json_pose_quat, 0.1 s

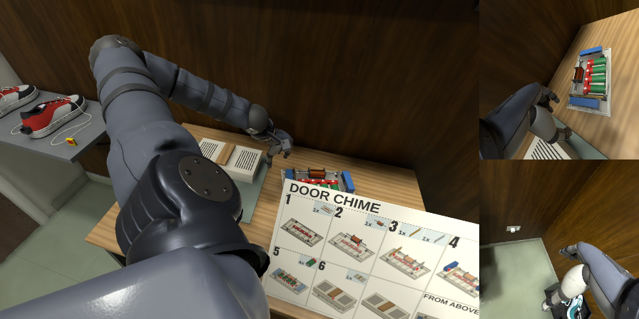R 631 -228 1202, 0 0 -100, 100 0 0, 96, tips 15 -12 123, 21 106 124, 4 106 125, -13 107 122, -28 104 102. L 388 526 877, -2 0 -100, -96 -27 1, 38, tips 15 -10 124, 15 -83 125, 6 -44 74, -10 -40 66, -22 -39 60. Head 69 45. Camera 79 76 1412, 25 66 -71, 93 -36 0
{"right": {"position": [0.631, -0.228, 1.202], "rotation": [0.001, -0.707, -0.707, 0.000], "gripper": 0.096, "thumb": [0.015, -0.012, 0.123], "index": [0.021, 0.106, 0.124], "middle": [0.004, 0.106, 0.125], "ring": [-0.013, 0.107, 0.122], "little": [-0.028, 0.104, 0.102]}, "left": {"position": [0.388, 0.526, 0.877], "rotation": [0.004, 0.798, -0.603, -0.006], "gripper": 0.038, "thumb": [0.015, -0.010, 0.124], "index": [0.015, -0.083, 0.125], "middle": [0.006, -0.044, 0.074], "ring": [-0.010, -0.040, 0.066], "little": [-0.022, -0.039, 0.060]}, "head": [1.203, 0.786]}

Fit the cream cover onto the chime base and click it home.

{"right": {"position": [0.631, -0.227, 1.202], "rotation": [0.000, -0.707, -0.707, 0.000]}, "left": {"position": [0.369, 0.547, 0.878], "rotation": [0.002, 0.754, -0.657, -0.002], "index": [0.016, -0.083, 0.125], "ring": [-0.010, -0.040, 0.065], "little": [-0.021, -0.039, 0.060]}, "head": [1.201, 0.786]}
